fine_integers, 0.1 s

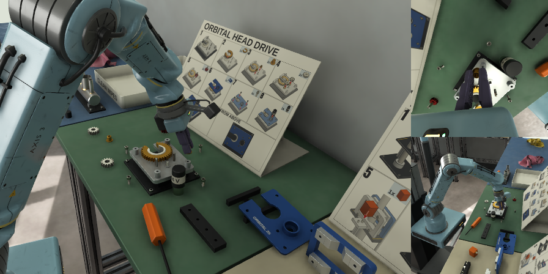R 486 196 85, 29 -19 -94, -55 -83 0, 10. Base. Camera 221 -458 542, 37 77 -52, 92 -40 5
48552,19610,8453,28679,-8651,5125,1017,0,0,0

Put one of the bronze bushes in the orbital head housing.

46387,21607,8554,28367,-9373,5069,47,-9,23,1
